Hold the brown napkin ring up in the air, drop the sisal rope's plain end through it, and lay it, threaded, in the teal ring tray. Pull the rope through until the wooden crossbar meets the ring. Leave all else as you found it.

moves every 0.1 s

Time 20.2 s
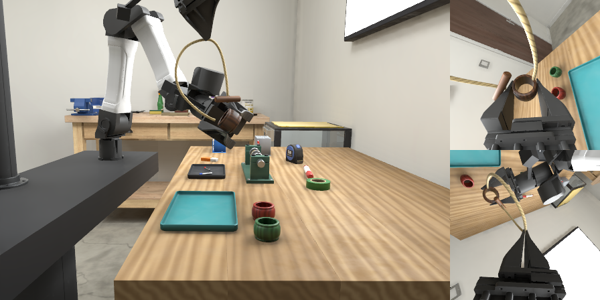C509 R494476425554562557482443580002 L508519419550528418443582493045

L500499499498499499500
hold
hold
hold
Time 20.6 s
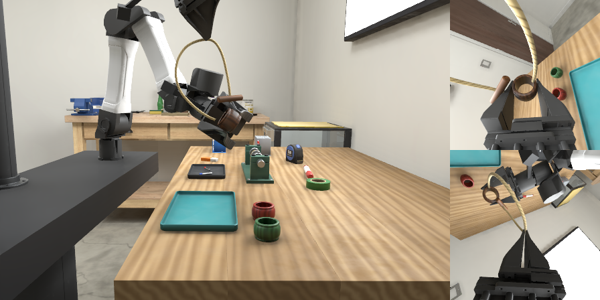C509 R494476425554562557482443580002 L508519419551527418444582492045

hold
hold
hold
hold
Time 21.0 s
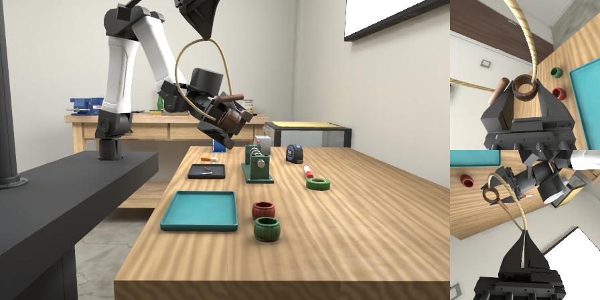C509 R494476425554562557482443580002 L508519419551527418444582492045

hold
hold
hold
hold
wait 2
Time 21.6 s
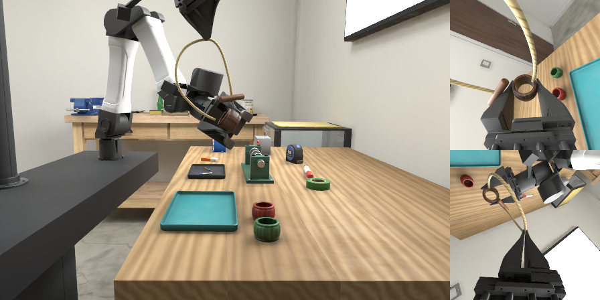C509 R494476425554562557482443580002 L508519419551527418444582492045

R501498501 L500500500501501500500
R501496501 L500500500502502500500
R500495500 L497500499503503500500
R500496500 L495500498503503500500
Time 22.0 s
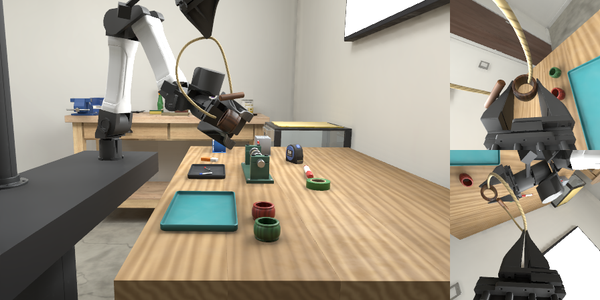C509 R495475425555562557482443580002 L507520419549529418444582495045

R501500500 L492500498
R501503501 L489499498501501500500
R501506501 L486499497
R502508501 L485499497501501501500
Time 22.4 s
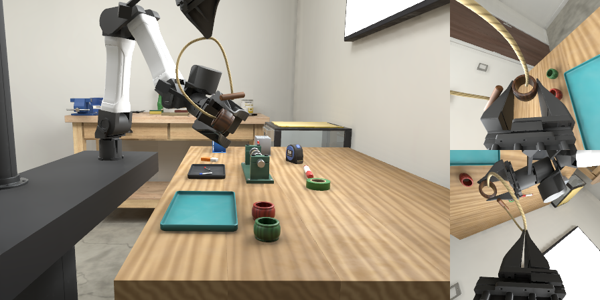C509 R495476425554562557482443580002 L504519418547530417444583498045

R502509501 L483500498502502505500
R502508501 L482500498504505509500
R502507500 L483500498507508515500
R502506500 L483498498508510519500
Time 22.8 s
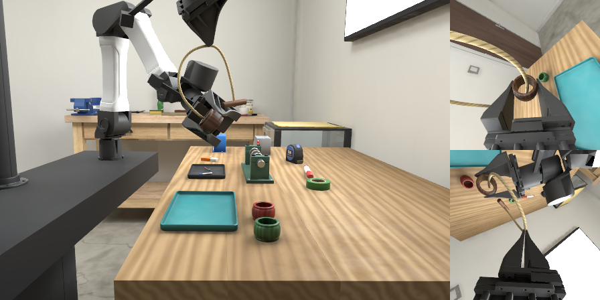C509 R495479426554562557482443580002 L498520418541537417437578504045

R502505500 L482496499508511523500
R502505501 L483495499507512525500
R502506500 L484493499505511525500
R502506500 L484492500503511526500
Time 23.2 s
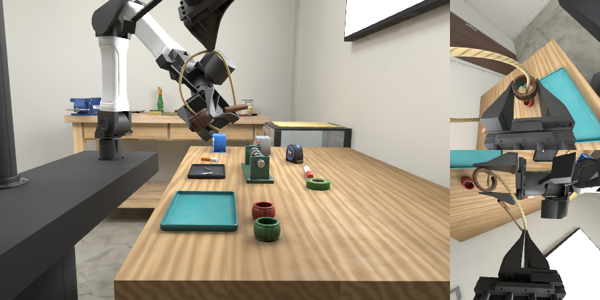C509 R496482426554562557482443580002 L491518417511556418417551523045

R501507501 L485490500501510527500
R501508502 L487489500499508527500
R501511501 L492488500498506526500
R500514499 L497487502497505525500
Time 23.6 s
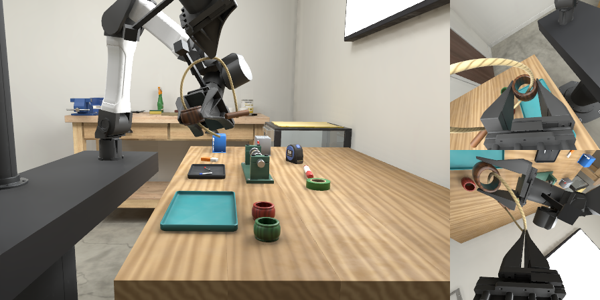C509 R497485426554562557482443580002 L486515417482555419408520533045

R499519498 L505484504497504521500
R498522498 L510481505497502515500
R499522499 L514480506498501508500
R499518499 L515481507
